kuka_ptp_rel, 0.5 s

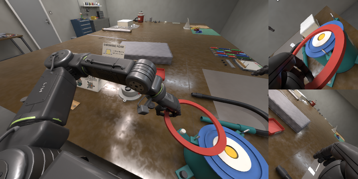R joints 139 75 -120 105 89 -54 21, 547 -346 353, 25 5 -97, 95 20 26, 81, tips 13 -10 103, 18 89 104, 3 90 105, -11 90 102, -24 88 86. L joints 100 36 -83 132 88 -57 24, 345 -27 258, 4 -4 -100, -23 97 -5, 7, tips 14 -25 90, 15 -52 92, 6 -38 52, -8 -36 47, -18 -35 43. Torso joints 753. Base. Head 20 43. Camera 132 27 569, 69 25 -68, 34 -94 0

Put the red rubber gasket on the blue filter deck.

R: PTP_REL {A1 0.08, A2 0.00, A3 0.03, A4 0.12, A5 -0.06, A6 -0.09, A7 0.12}
L: PTP_REL {A1 7.32, A2 -28.92, A3 -0.55, A4 -8.49, A5 -15.53, A6 -11.52, A7 38.57}
L: GRIP(0.0)
L: SET_thumb({thumb_x 1.4, thumb_y -0.1, thumb_z 0.1})
